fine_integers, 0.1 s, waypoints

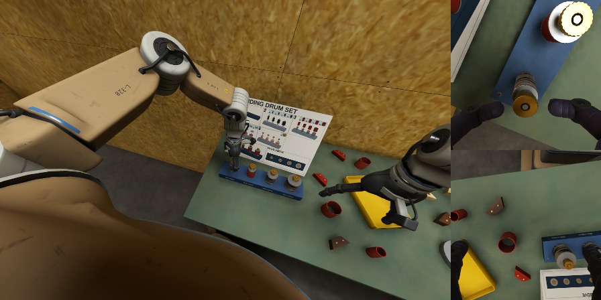R 356 -202 262, 0 0 -100, 0 100 0, 126, tips 0 -74 146, 0 74 147. L 429 184 105, -1 0 -100, -77 -63 0, 44, tips 0 31 130, 0 -30 131. Base. Head 28 51. Camera 84 35 664, 55 29 -78, 47 -88 0
35646,-20245,26175,-3,-31400,-17,12610,0,-7441,14611,0,7365,14673,42937,18403,10454,28384,-13460,-116,4393,0,3061,13007,0,-2992,13079,0,0,0,4876,8981

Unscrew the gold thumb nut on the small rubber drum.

35576,-20255,26216,-5,-31410,-14,12610,0,-7436,14613,0,7360,14675,42942,18401,10065,28452,-13334,-37,4403,0,3077,13053,0,-3028,12999,0,0,0,4811,8984
